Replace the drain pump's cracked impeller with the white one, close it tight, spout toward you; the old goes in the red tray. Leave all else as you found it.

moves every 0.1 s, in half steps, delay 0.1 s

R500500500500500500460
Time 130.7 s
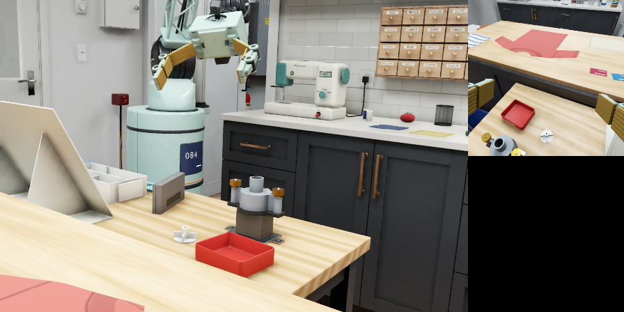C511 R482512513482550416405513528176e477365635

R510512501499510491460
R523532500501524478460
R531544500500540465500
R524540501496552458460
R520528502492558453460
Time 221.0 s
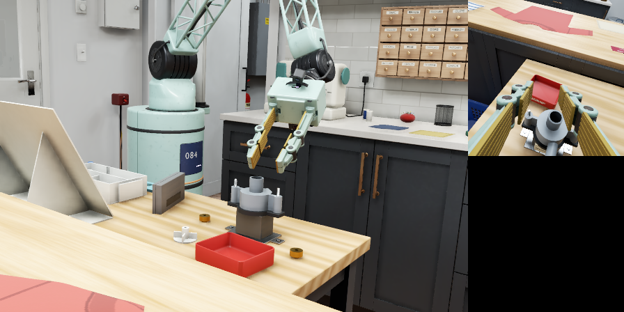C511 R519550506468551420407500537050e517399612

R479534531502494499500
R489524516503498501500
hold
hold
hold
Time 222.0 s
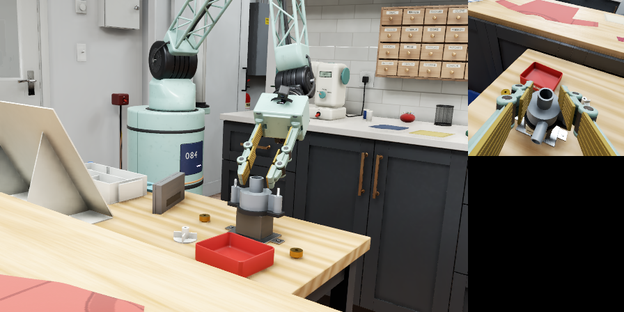C511 R516561510470553421406499535050e519405608

hold
hold
R500498500500500500460
R500500500500500500460
R500500500500500500460
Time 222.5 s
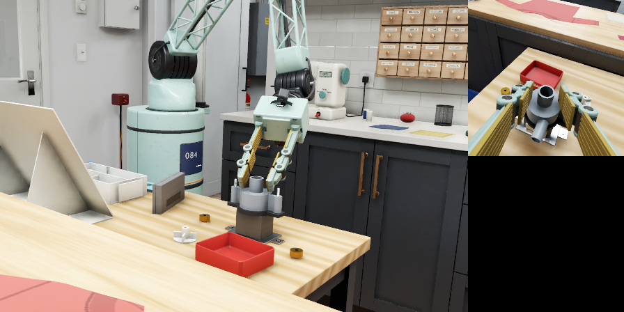C511 R516562510470553421406499535050e519405608

hold
R500500500500500500460
hold
hold
hold
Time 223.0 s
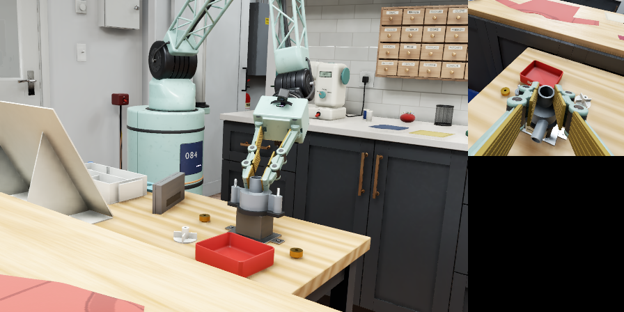C511 R516562510470553421406499535028e519405608

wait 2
R500478500
R500456500
R500442500
R502446499
R509444499
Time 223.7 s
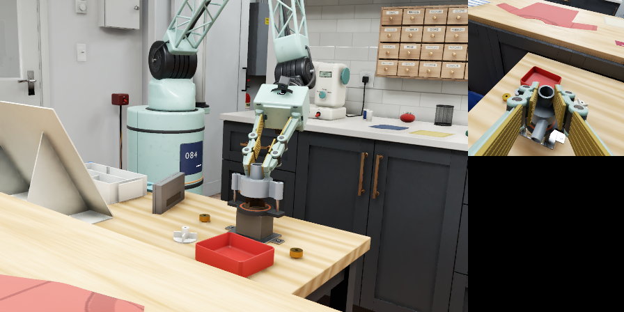C511 R516552509470553421406499535028e515397613

R523448503
R558468502
R587492501
R602518501498502501500
R598538503
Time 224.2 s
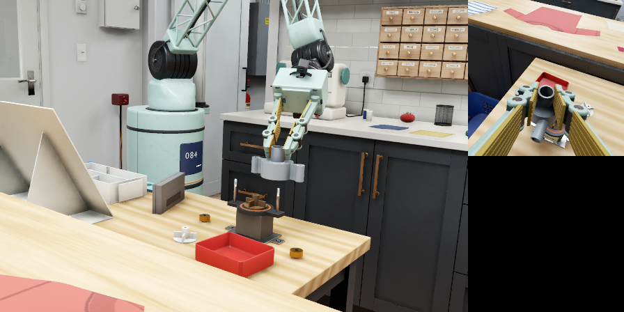C511 R532546510469554422407499536028e522396619

R582562504
R563582504
R540598501
R523600503499498498500
R510588501
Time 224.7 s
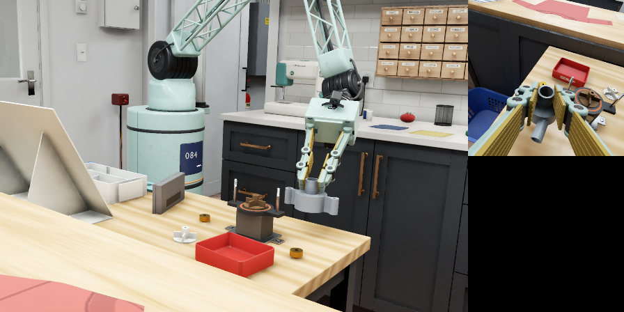C511 R547567511468553421407499537028e539416614

R503572501
R500546500
R498526501
R498510501
hold
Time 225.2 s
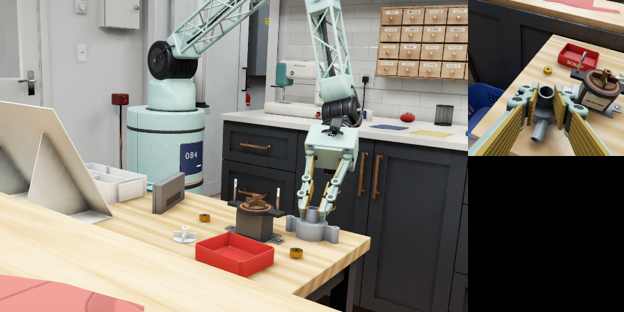C511 R548578511469553421407499536028e542424610

hold
hold
R500502500500500500522
hold
hold
hold
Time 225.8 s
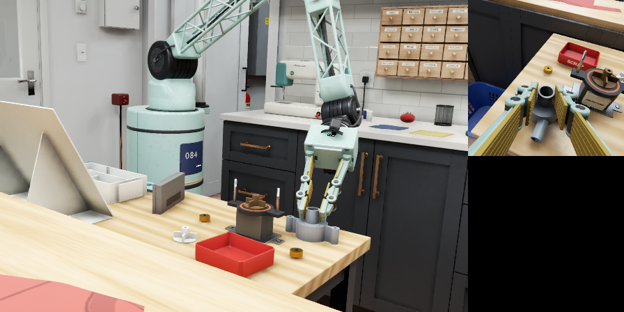C511 R548579511469553421407499536045e542424610

hold
hold
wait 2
R500478500
R498454501500500500478
R493434500501500497500
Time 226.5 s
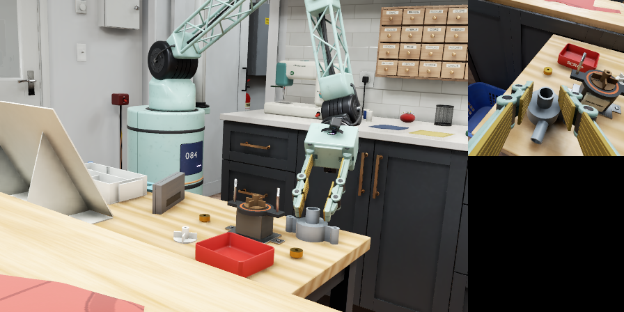C511 R548576511469553421407499536050e542423610

R483432496502500496500
R459432495509498495500
R439436495515498493500
R419446494519498493500
R413462492522500494500
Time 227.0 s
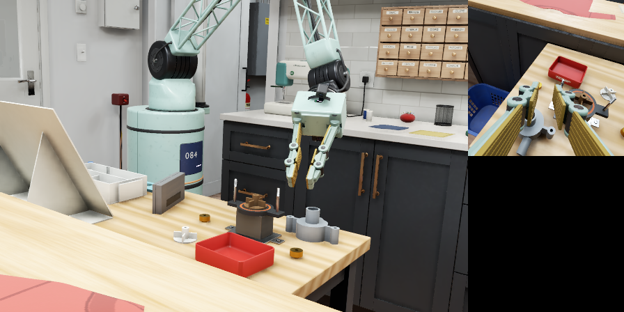C511 R536558510474561425406501534028e524401615

R406476492521500492500
R410490494519502493500
R431514495515502498500
R461534498512502500500
R483530499
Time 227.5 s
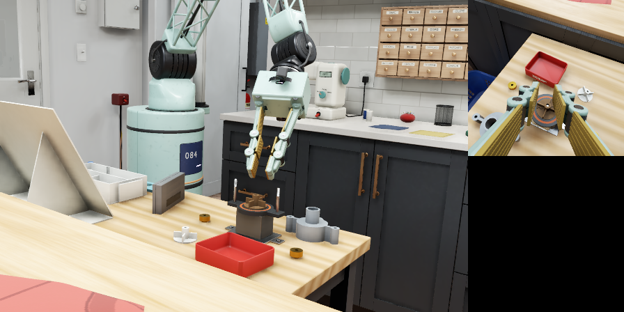C511 R517558509476572435406500534028e507393612

R493510500
hold
hold
R500520500
R501538502
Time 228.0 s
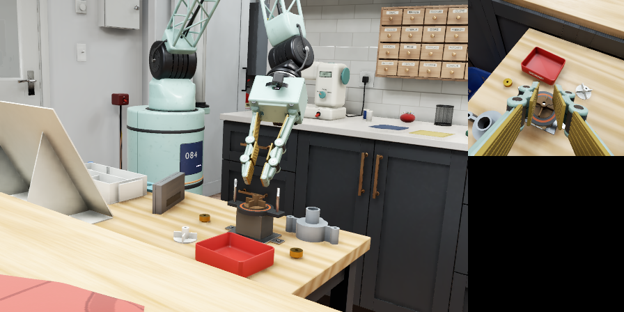C511 R516560509476572436406500535028e507395610

R500542500
R499528503
R499512503
R500506500
hold
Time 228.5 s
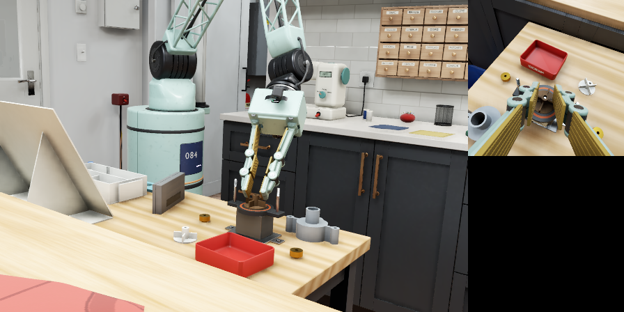C511 R516567509476572435406500535028e509399607

R500500500500498500472
hold
R500500500500500500500
hold
hold
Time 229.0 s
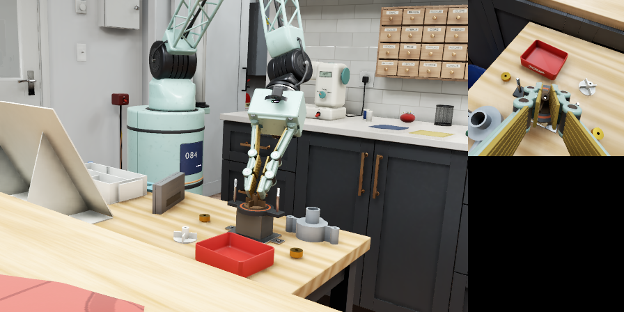C511 R516567509476572435406500535013e509399607

hold
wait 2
R500482500
R499466498
R496454486
R492462467
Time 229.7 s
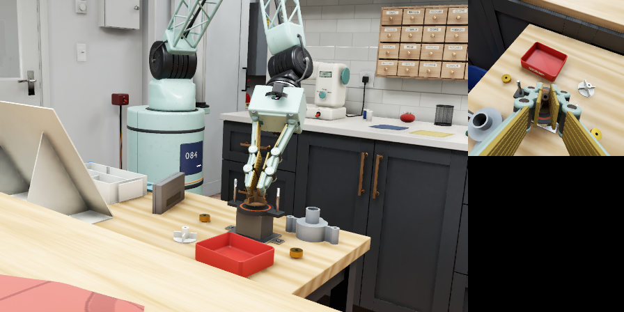C511 R516562509476572435406500534013e507395609

R482480436500498500500
R475498410
R470516394497496499500
R470522394497494499500
R470532397494492499500
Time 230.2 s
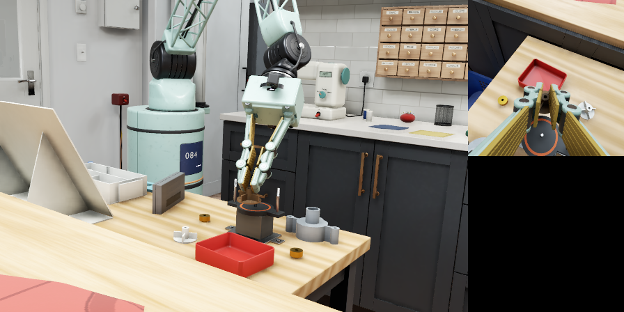C511 R510561489476573436406499534013e500402599

R472544405
R479554428494494499500
R488554458
R495536480
hold
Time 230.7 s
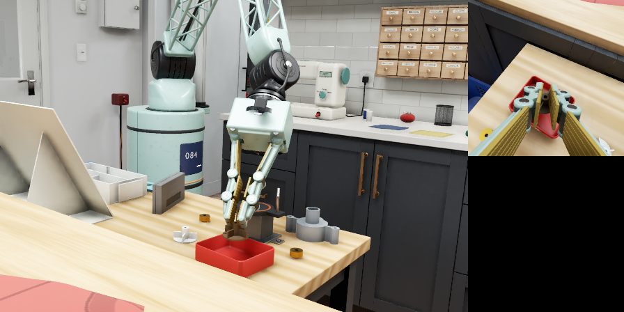C511 R505572471478573435405499530013e497413588

hold
hold
R500522504
R500540507
R500544504500500500500
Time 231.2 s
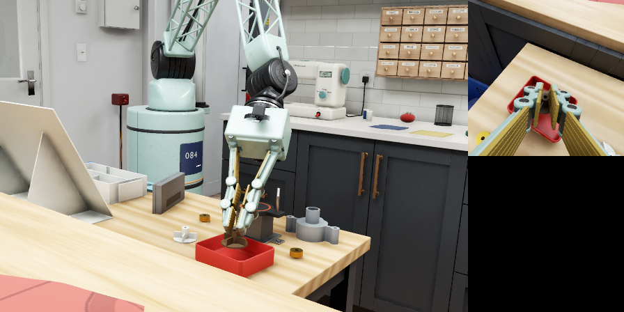C511 R505576471479572434405500530013e497417586

R501532502
R501518502
R500514500
hold
hold
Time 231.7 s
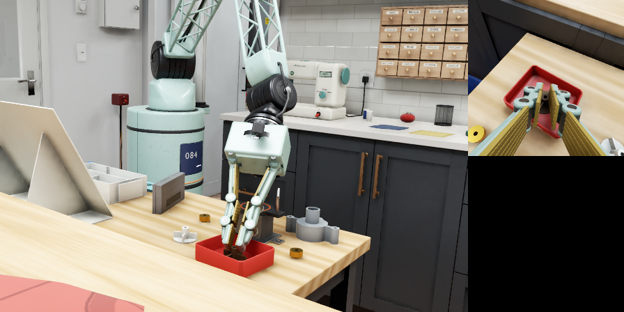C511 R505582471479572434405500530013e498421584

R500502500502500499513
hold
hold
hold
hold
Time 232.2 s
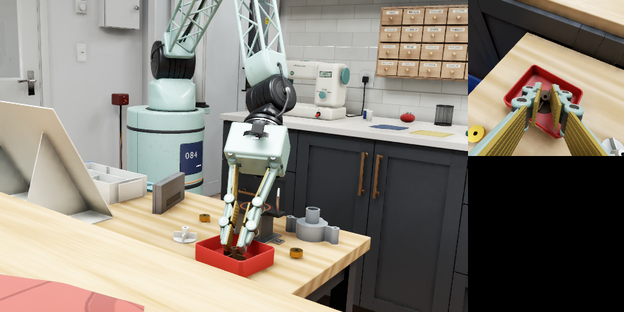C511 R505583471479572434405500530026e498421584

R500500500
hold
hold
R500488500
R500478500
R500470500
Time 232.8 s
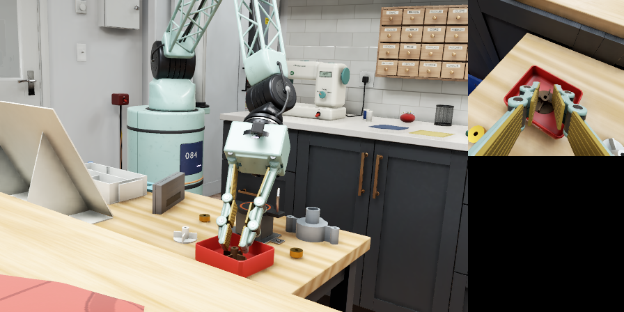C511 R505580471479572434404500530026e498419585

R500474500
R500474500
R498470501498500501503
R493460507497502502503
R484454519493502504503
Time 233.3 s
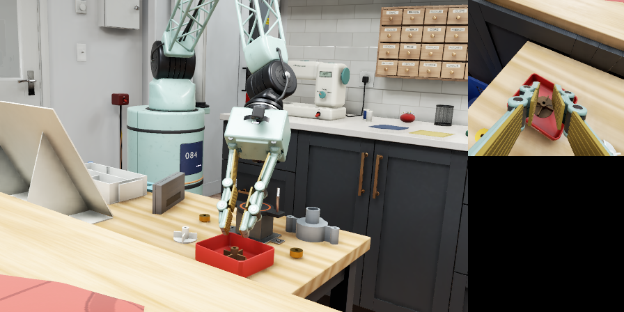C511 R504572471479571433405500530029e496414588

R463456544488504507500
R444468565482506513500
R431486580480504513500
R431502582478502511500
R430520581480500505500
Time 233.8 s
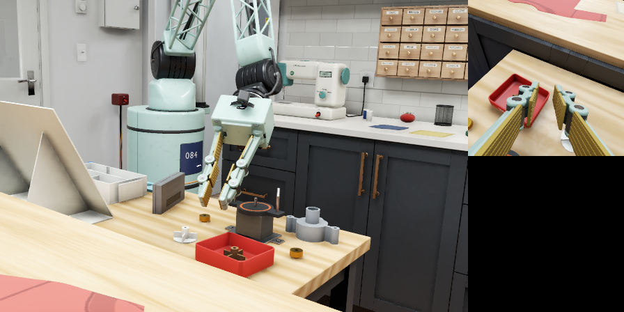C511 R491565488474559424405498531029e495406593

R436534575483500503500
R453546557491500501500
R471554534
R485538514
hold
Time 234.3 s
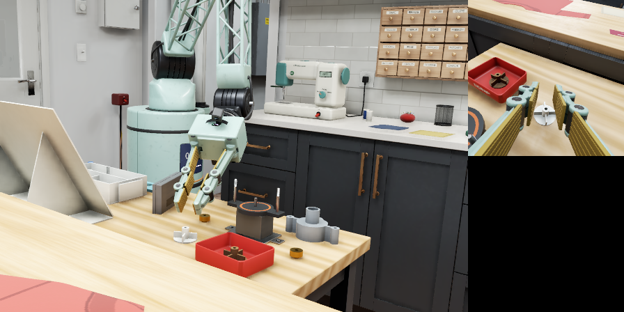C511 R480575500475553419405500530029e494414587

hold
hold
R497524502
R495542503
R496548500
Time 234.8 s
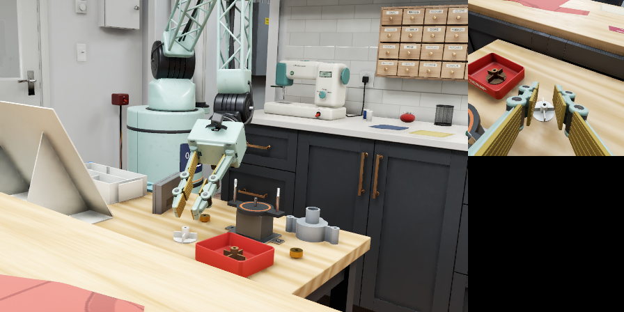C511 R480580501474553420405500531029e495418585

R497530499
R500514500
R500506500
hold
R501500502500500500471
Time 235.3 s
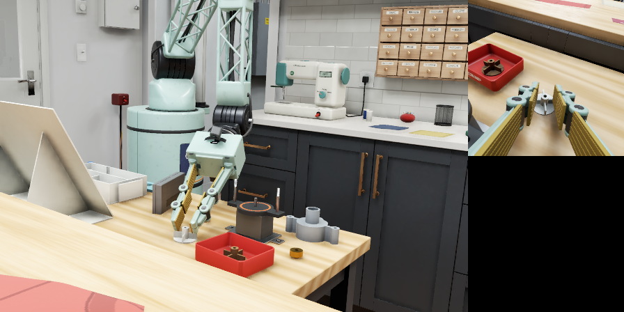C511 R479584500474553419405500531029e496422582

R500500500
hold
hold
hold
hold
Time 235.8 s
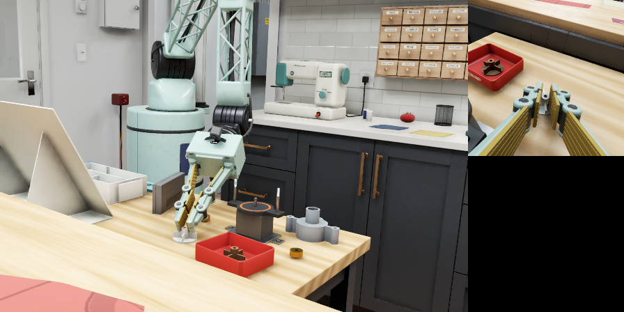C511 R480584500474553419405500531013e496422582

hold
hold
R501478502
R506454501
R520430506
R537420508502502499500
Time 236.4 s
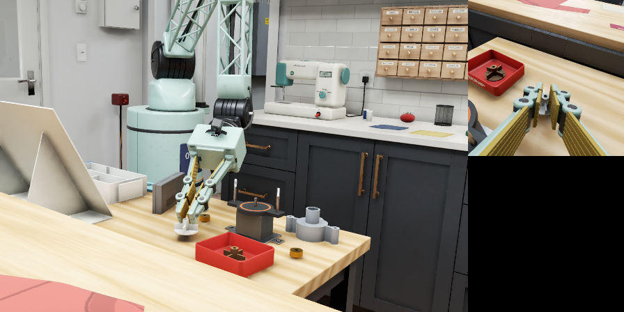C511 R481576501474553419405500530013e495414587

R558420514501504502500
R574430518501504502500
R588444521500506500500
R594454522
R597470525
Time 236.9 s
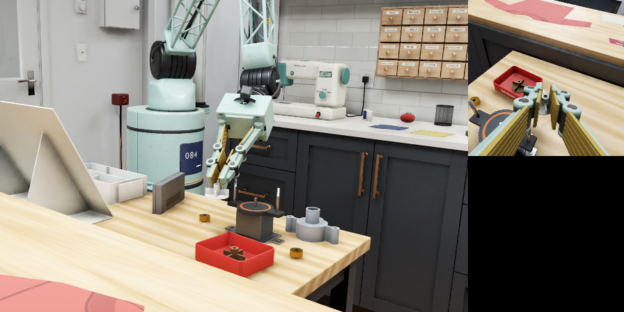C511 R500559506472554420406500533013e506401604

R594484522498502501500
R573512519
R544534511
R518530503
R506512501
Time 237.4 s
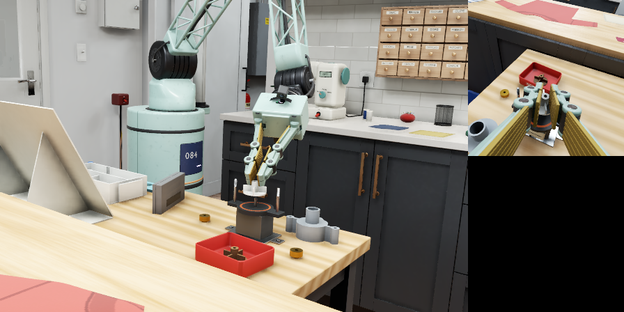C511 R516561510470552420406499535013e519405608

hold
R499500498502500499500
hold
hold
R501500502
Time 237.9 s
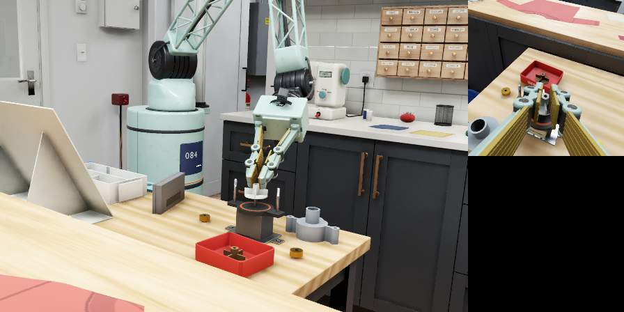C511 R516561510471553421406500534013e519405608

hold
R501502502
R500504500
R500506500
R500506500
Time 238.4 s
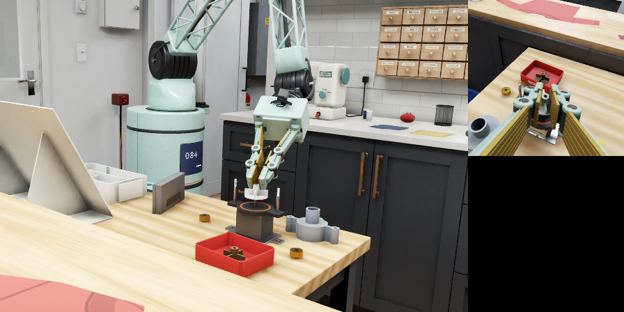C511 R516562510471553421406500534013e519405608

R500506500
R500506500
hold
hold
hold
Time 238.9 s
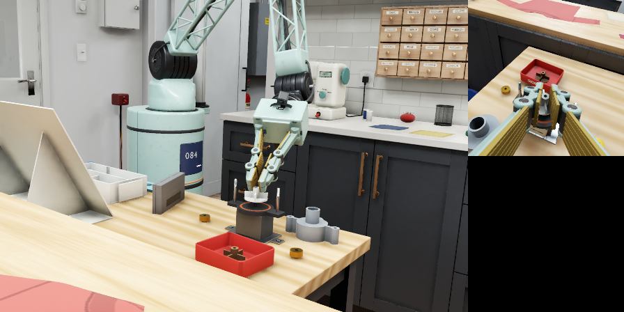C511 R516563510471553420406500534013e520406607

R500512500
R501522502
R501524502
R500516500
R500508500
hold
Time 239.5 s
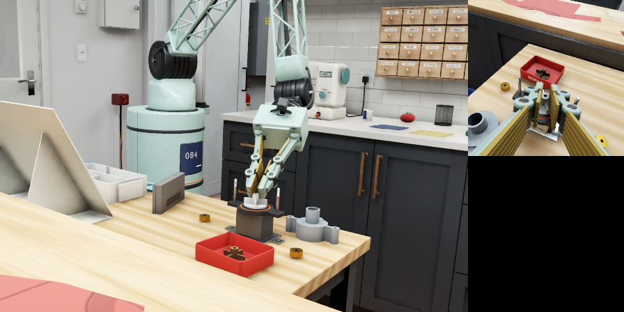C511 R516567510471553420406500535013e521410605

hold
hold
R500502500501500502514
hold
hold
hold
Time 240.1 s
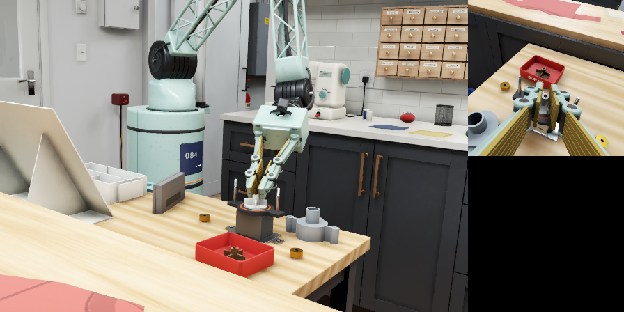C511 R516567510470553420406499535017e521410605

hold
hold
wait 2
R500490500
R500480500500500500523
R504470500499500498500
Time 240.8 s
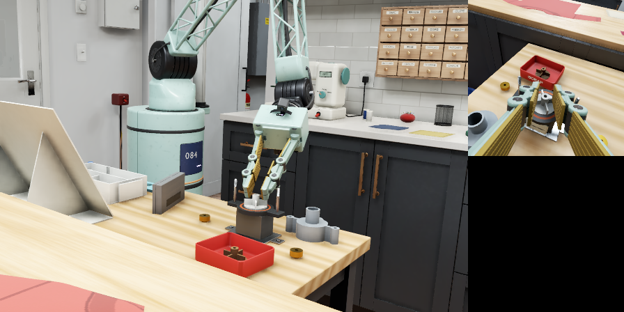C511 R516566510470553420406499534028e521408606

R514470501
R540474501499498498500
R567480501497498499500
R585492502
R595506503
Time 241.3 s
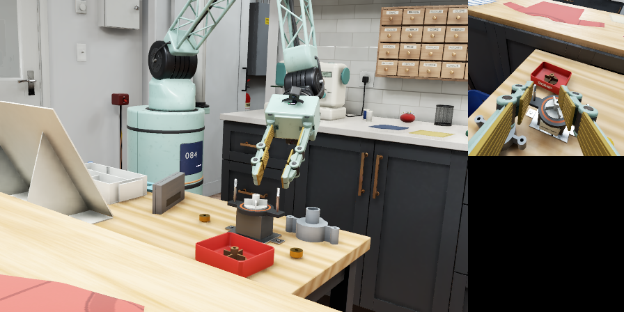C511 R529560511472552420406501534050e525406612

R595520503
R585534504500500500500
R560546503500500500500
R533548501503498501500
R512532500
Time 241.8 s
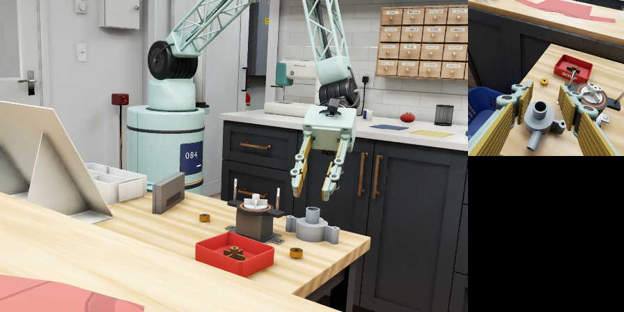C511 R547569511470553421406499535050e539417613

hold
hold
hold
hold
R500500500500500500500
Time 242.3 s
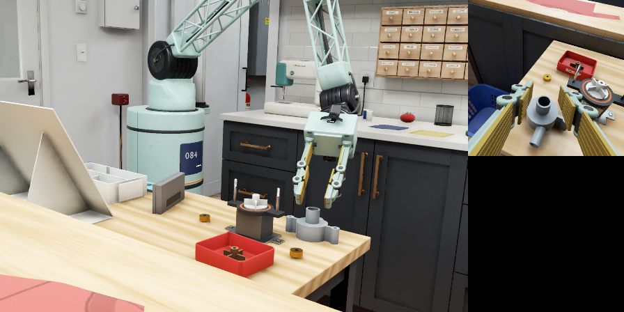C511 R547570511471553420406499534050e539417613

R500512500
R501532497500502500500
R501542497
R502536499
R501520502
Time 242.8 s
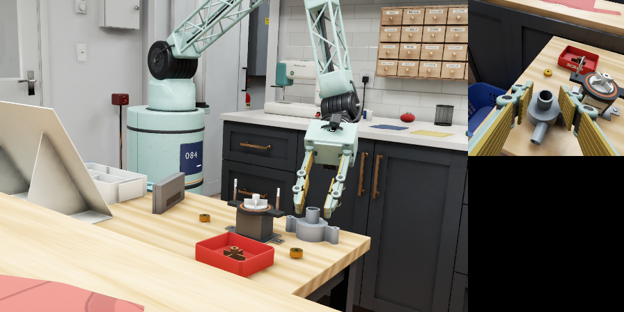C511 R548577511470553421406499535050e542423611

R498508501
R498504501500500500500
hold
R502500499500500500460
R500500500500500500460
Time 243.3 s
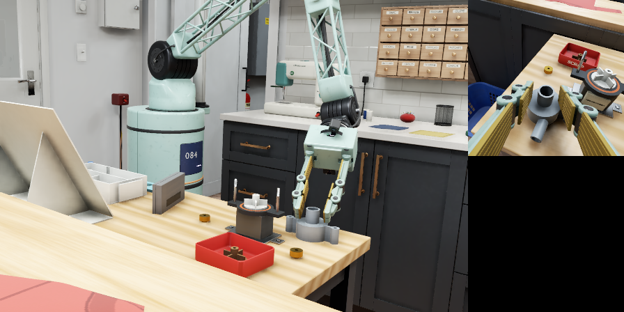C511 R548578511470553421406499535050e542424610

R500500500500500500460
R500500500500500500460
R500500500500500500466
hold
hold
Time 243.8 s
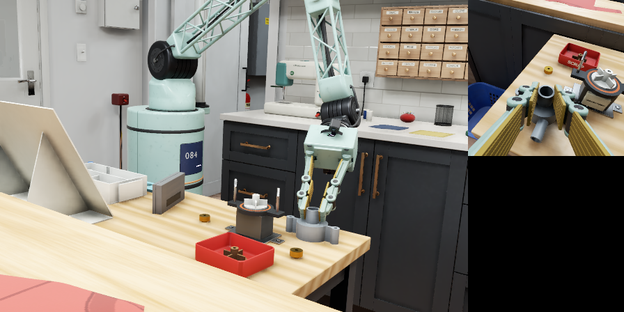C511 R548578511470553421406500535028e542424610

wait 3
R500474500
R497446499
R493416500
R486400499
R471394499
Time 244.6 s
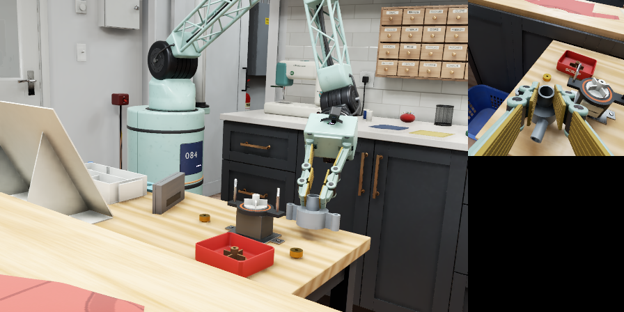C511 R547566511471553420406500534028e536412615

R457396498
R436414495
R416432497
R401456495498500501500
R399478496
